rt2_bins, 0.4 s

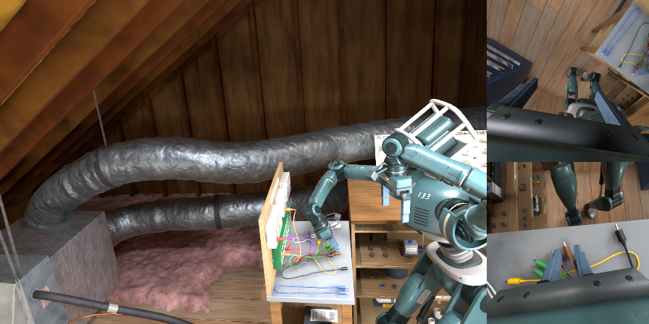R 354 -234 47, -46 11 -88, 21 98 1, 25. L 331 250 448, 0 0 -100, 0 -100 0, 110. Base. Camera 886 1316 1038, -10 -94 -32, -98 14 -11

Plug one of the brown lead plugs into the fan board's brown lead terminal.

0 126 129 124 128 128 136 196 128 128 128 128 128 128 0 128 128 128
